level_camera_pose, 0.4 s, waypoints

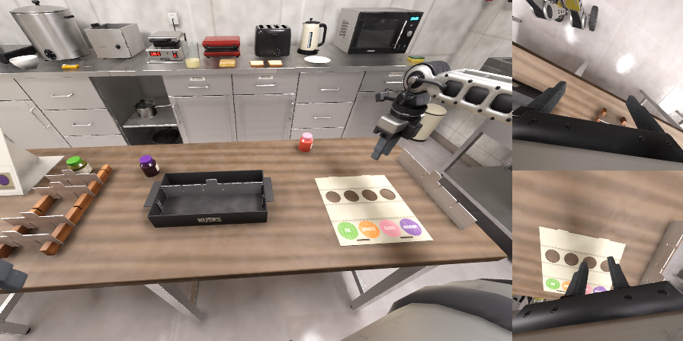R 366 353 438, -1 100 0, 88 1 47, 35. L -372 276 58, 0 100 0, -94 0 -35, 110. Base. Head -20 44. Camera 1335, 0 70 72, 100 0 0
R591588359499600500588501547035 L407569265500600500406500465110 B500500500 E500500

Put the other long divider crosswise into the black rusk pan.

R631593364500600500599500512038
